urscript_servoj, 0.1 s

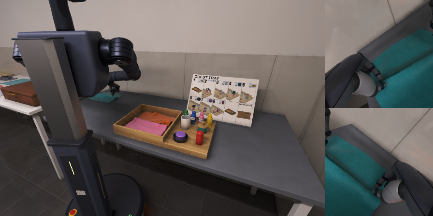R joints 60 -1 -85 61 23 -67 89, 625 76 43, 5 13 -99, 97 -22 2, 0, tips 15 40 124, 17 52 126, 7 43 72, -10 40 64, -21 39 58. L joints 57 34 -67 52 85 -41 -16, 685 246 42, -5 -13 -99, -91 42 -1, 0, tips 16 -37 124, 16 -54 124, 6 -45 63, -10 -43 56, -22 -42 51. Torso joints 761. Base. Camera -667 -462 534, 90 6 -43, 6 -100 -2
servoj([1.0422, -0.0100, -1.4809, 1.0595, 0.3972, -1.1677, 1.5582]) # right
rq_move(255) # right
set_thumb([0.015, 0.040, 0.124]) # right
set_index([0.017, 0.052, 0.126]) # right
set_middle([0.007, 0.043, 0.072]) # right
set_ring([-0.010, 0.040, 0.064]) # right
set_little([-0.021, 0.039, 0.058]) # right
servoj([0.9941, 0.5903, -1.1680, 0.9131, 1.4807, -0.7122, -0.2878]) # left
rq_move(255) # left
set_thumb([0.016, -0.037, 0.124]) # left
set_index([0.016, -0.054, 0.124]) # left
set_middle([0.006, -0.045, 0.063]) # left
set_ring([-0.010, -0.043, 0.056]) # left
set_little([-0.022, -0.042, 0.051]) # left
set_torso([0.761])
set_base([0.000, 0.000, 0.0000])

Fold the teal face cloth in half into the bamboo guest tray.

servoj([1.0377, -0.0101, -1.4830, 1.0683, 0.3910, -1.1746, 1.5658]) # right
rq_move(208) # right
set_thumb([0.015, 0.025, 0.124]) # right
set_index([0.014, 0.073, 0.127]) # right
set_middle([0.007, 0.043, 0.074]) # right
set_ring([-0.010, 0.040, 0.066]) # right
set_little([-0.021, 0.039, 0.060]) # right
set_thumb([0.017, -0.053, 0.118]) # left
set_index([0.019, -0.041, 0.119]) # left
set_little([-0.021, -0.042, 0.051]) # left
